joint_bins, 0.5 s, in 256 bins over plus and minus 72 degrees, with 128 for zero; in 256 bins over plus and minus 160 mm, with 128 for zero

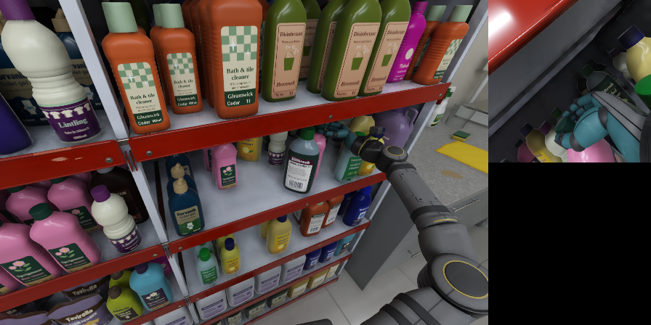R joints -97 -73 -88 71 8 39 13, 596 -206 1255, 42 91 3, 91 -42 -1, 25, tips 12 19 104, 19 56 105, 4 57 105. Torso joints 586. Base. Head -9 37. Camera 26 144 1573, 79 -13 -60, -16 -99 0

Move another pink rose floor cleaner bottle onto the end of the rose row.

131 134 122 131 141 128 121 32 128 128 128 128 128 128 128 128 128 127 128 128 128 128 128
